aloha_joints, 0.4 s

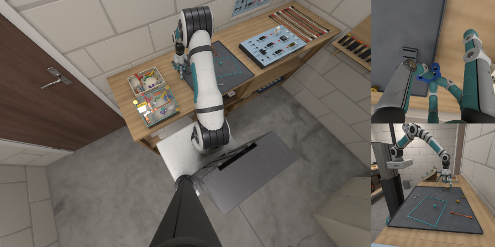R joints 18 51 81 1 46 -66, 663 -196 66, 3 0 -100, 68 73 2, 8, tips 0 -11 132, 94 -31 143, 7 10 132, -7 10 132, -95 -31 143. Torso joints 765. Base. Camera -9 157 825, 31 -19 -93, -51 -86 0
[0.318, 0.895, 1.415, 0.010, 0.800, -1.145, 0.05, 0.000, -0.011, 0.132, 0.094, -0.031, 0.143, 0.007, 0.010, 0.132, -0.007, 0.010, 0.132, -0.095, -0.031, 0.143, 0.765, 0.000, 0.000, 0.000]

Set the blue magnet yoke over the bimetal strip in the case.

[0.137, 0.957, 1.303, 0.014, 0.826, -0.416, 0.00, 0.000, -0.003, 0.125, 0.094, -0.031, 0.144, 0.002, 0.003, 0.126, -0.002, 0.003, 0.126, -0.090, -0.029, 0.145, 0.765, 0.000, 0.000, 0.000]
